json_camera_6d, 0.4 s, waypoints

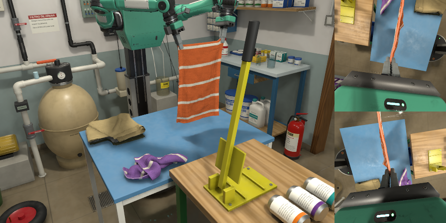R 64 -319 1313, 34 85 41, 47 23 -85, 4. L 290 -377 1420, -13 98 18, -46 -22 86, 3. Base. Camera 1586, -5 -91 -41
{"right": {"position": [0.064, -0.319, 1.313], "rotation": [0.816, -0.482, 0.318, 0.467, 0.226, -0.855], "gripper": 0.004}, "left": {"position": [0.290, -0.377, 1.420], "rotation": [-0.876, -0.033, -0.481, -0.463, -0.220, 0.859], "gripper": 0.003}, "base": [0.000, 0.000, 0.000]}

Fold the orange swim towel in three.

{"right": {"position": [0.083, -0.272, 1.296], "rotation": [0.803, -0.487, 0.344, 0.454, 0.123, -0.883], "gripper": 0.007}, "left": {"position": [0.311, -0.330, 1.403], "rotation": [-0.888, -0.036, -0.458, -0.452, -0.117, 0.884], "gripper": 0.000}, "base": [0.000, 0.000, 0.000]}
